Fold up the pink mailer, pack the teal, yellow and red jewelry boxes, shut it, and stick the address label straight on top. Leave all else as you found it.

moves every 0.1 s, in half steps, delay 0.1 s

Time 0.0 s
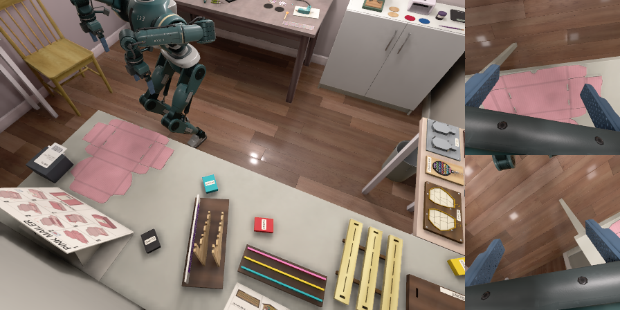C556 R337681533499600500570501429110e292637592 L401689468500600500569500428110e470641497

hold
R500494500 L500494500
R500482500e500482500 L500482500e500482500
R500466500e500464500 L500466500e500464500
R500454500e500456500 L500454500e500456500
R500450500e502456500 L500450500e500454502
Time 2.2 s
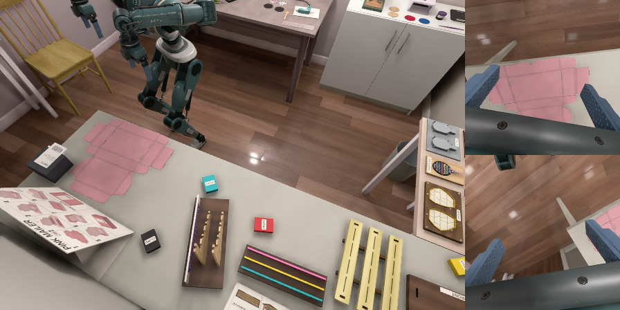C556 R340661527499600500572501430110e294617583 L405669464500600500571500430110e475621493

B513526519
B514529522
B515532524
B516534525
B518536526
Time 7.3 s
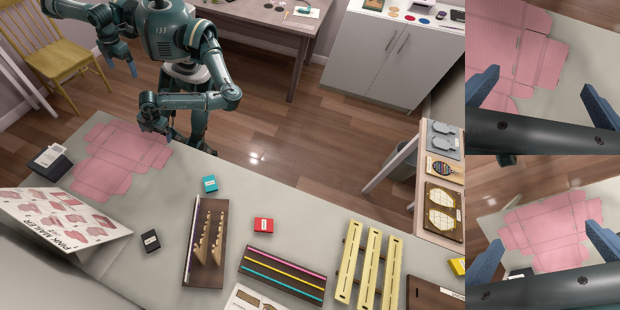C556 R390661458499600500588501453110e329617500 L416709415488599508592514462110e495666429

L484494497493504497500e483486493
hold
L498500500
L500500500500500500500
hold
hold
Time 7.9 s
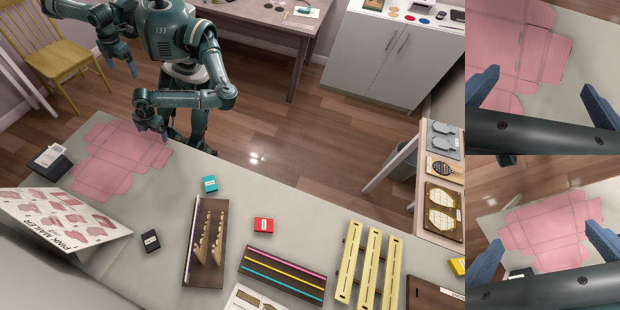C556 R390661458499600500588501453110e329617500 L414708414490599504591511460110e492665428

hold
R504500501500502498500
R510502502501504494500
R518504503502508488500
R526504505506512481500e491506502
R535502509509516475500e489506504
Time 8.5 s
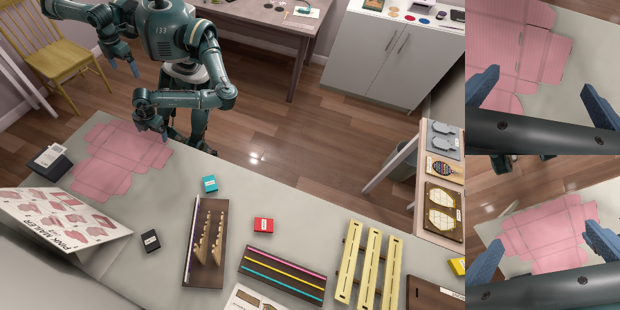C556 R394662459508600502585494448110e328618500 L414708414490599504591511460110e492665428

R543498510510522469500e487510502
R551494510513526462500e483516503
R557486509518532457500e483518503
R561476509525536454500e481518505
R564466506530542451500e479520504
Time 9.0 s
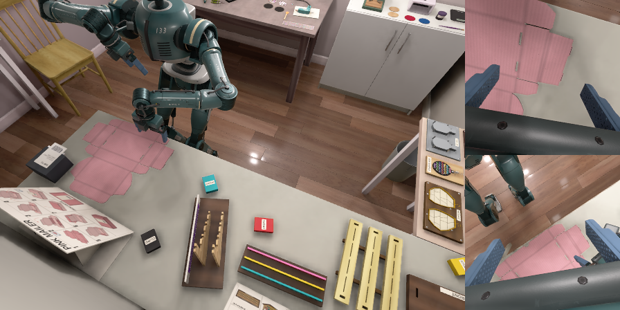C556 R409659462545589510562477425110e324622501 L414708414490599504591511460110e492665428

R563454502537546446500e477524504
R558442495544550441500e477526506
R550430483552554440500e474530507
R538420469560556438500e476528508
R521412455569558436500e474530509
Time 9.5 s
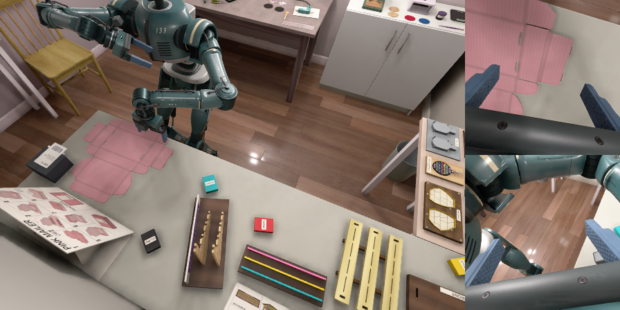C556 R423644460585552509514494401110e319627502 L414708414490599504591511460110e492665428

R501412439576558433500e473532511
R480416423582558430500
R456430408590556429500
R433448400595554428500
R412472392599554425500
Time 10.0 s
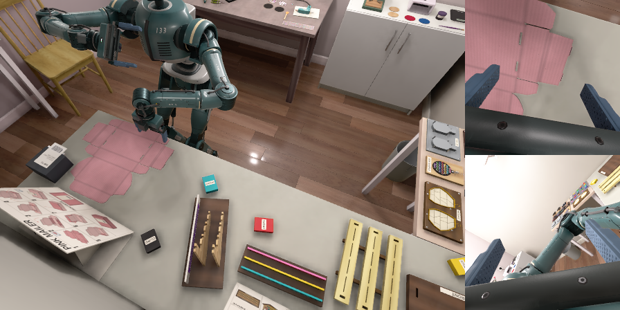C556 R418623439596497473484571432110e312636505 L414708414490599504591511460110e492665428

R396500391602552423500
R385534397602550421500
R376566410602552421500
R373596427602552421500
R377620449599552425500
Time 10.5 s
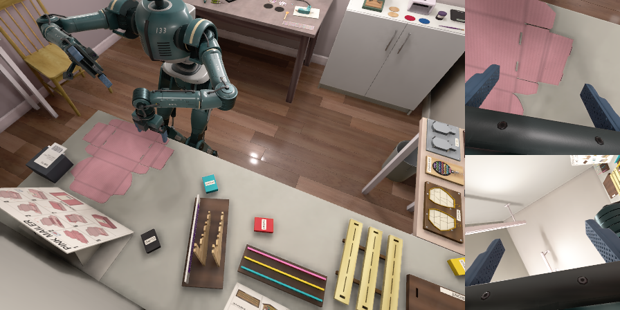C556 R384634410556495417546585527110e304647512 L414708414490599504591511460110e492665428

R385638472594554430500
R393646494589556437500
R402646514584556444500
R411636532579554456500e492526513
R419624544573550467500
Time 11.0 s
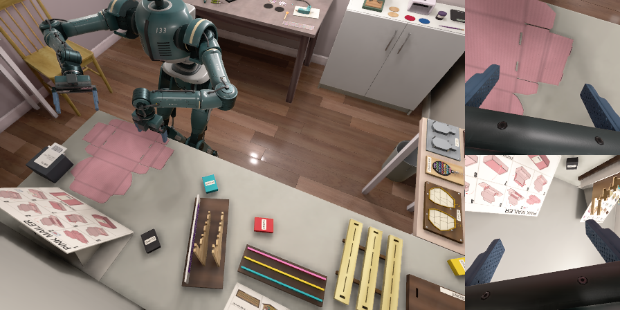C556 R356672410521549415595513530110e300655517 L414708414490599504591511460110e492664428

R429614554568546474500
R437600564565542480500
R448584570560538483500e497510506
R462570574556534486500e497510506
R470556574551530487500e500512502
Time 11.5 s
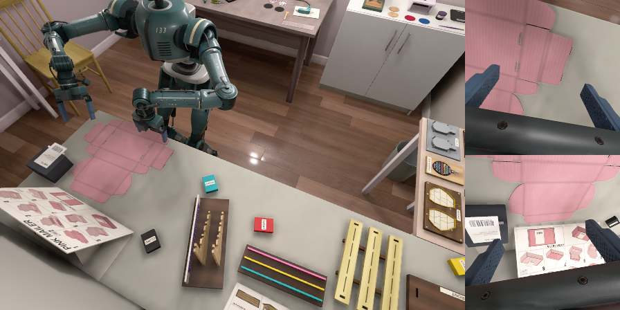C556 R340698427507588452599486490110e299658519 L414708414490599504591511460110e492665428

R477544569547524490500
R482534564540520491500
R485526558536518492500
R488518551532514494500
R493512539525510497500
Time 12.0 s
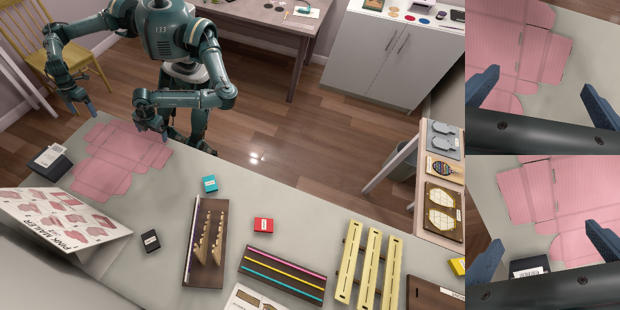C556 R334707444509599486593487466110e299659520 L414708414490599504591511460110e492664428

R496508530519508497500
R498504520513506498500
R498502510
hold
R500500500
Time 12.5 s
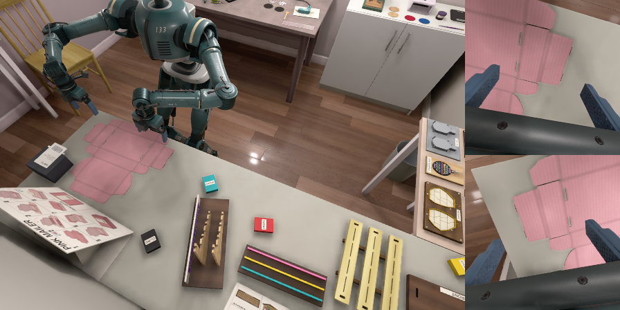C556 R334708449509599496591490460110e298659521 L414708414490599504591511460110e492664428

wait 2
R500500500500500500460 L500500502500500500460
R500502500500500498460 L498500502500500500460
R500502500500500498460 L498500502500500500460
R500500500500500500460 L500500500500500500460
R500498500500500500460 L500500500500500500460
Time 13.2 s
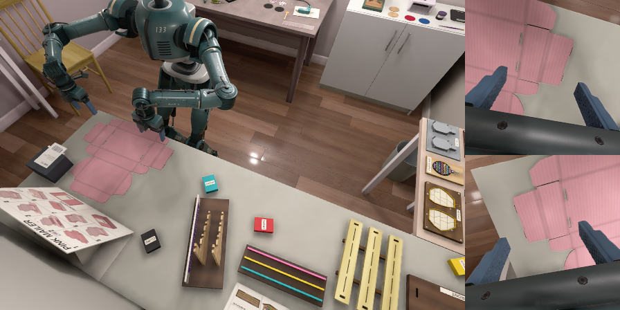C556 R334709449510599496591489460084e298659521 L414708415490599504591511460082e492664428

R500500500500500500461 L500500500500500500462
R500500500
hold
hold
hold
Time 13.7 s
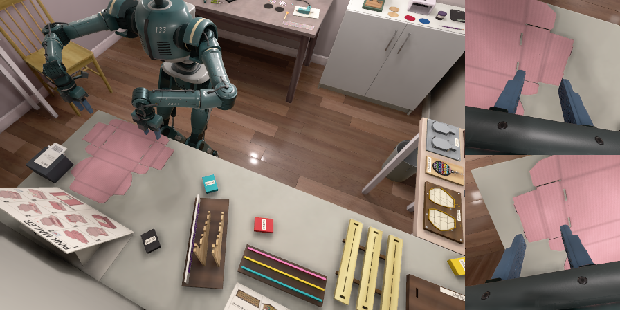C556 R334708449510599496591489460040e298659521 L414708415490599504591511460040e492664428

hold
R493524474 L488524477
R483550448 L474548454500498500500
R478568433 L466564441
R477570429500498500500 L463568438
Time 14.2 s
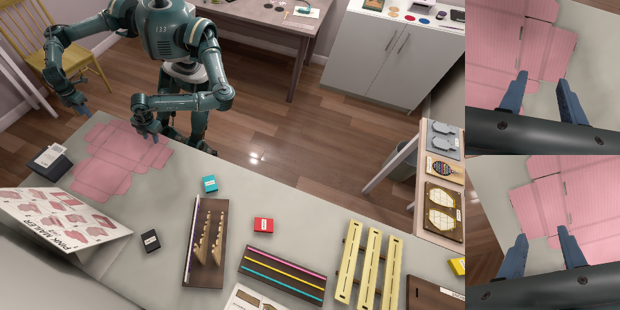C556 R331716442510599496591489460040e303663514 L410715408490599505591511461040e486668426

R479572427 L463572438
R478574431 L466574441
R483578448 L476574455498498500500
R489574470 L484570475
R494562487 L492558488
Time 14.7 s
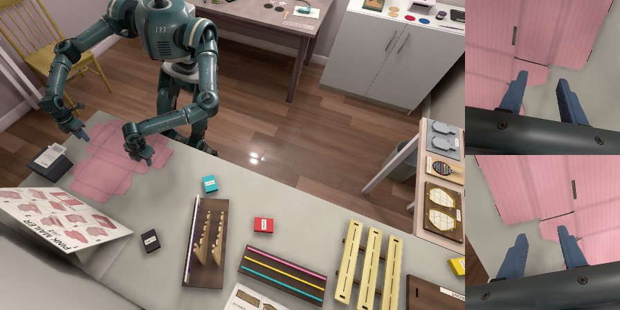C556 R327736425511599497592489461040e315673501 L402735394491599505592510462040e473676426

R499546496 L498542498
R500524500 L500522500
hold
L498502498
hold
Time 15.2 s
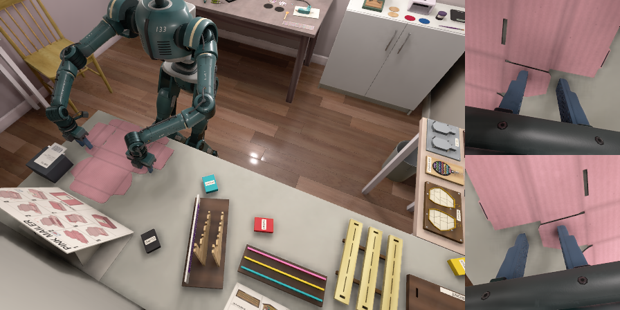C556 R326742424509599496592490461040e317675500 L402743393491599504592510462040e471678427

hold
hold
hold
L498502498
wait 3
L498504500
L498508500
hold
hold
R509510496500498498500 L492506500
R520508492 L485506503
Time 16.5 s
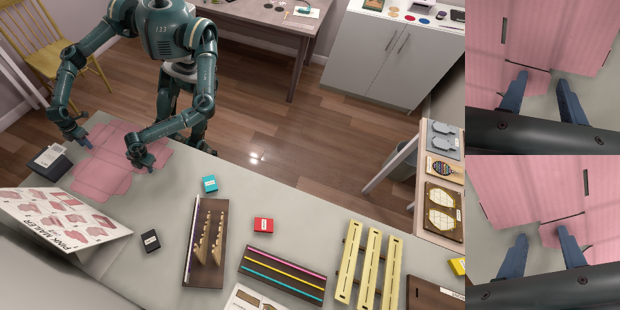C556 R326742424509600496592490461041e317675500 L402743393491600503592510462040e471678427

R528506489 L479504506
R531502487 L479502506
R522496492502498502500 L485496505499500496500
R511486496504500509500 L493486503496500491500e485484493
R513478496504500513500e507480483 L491478504494500487500
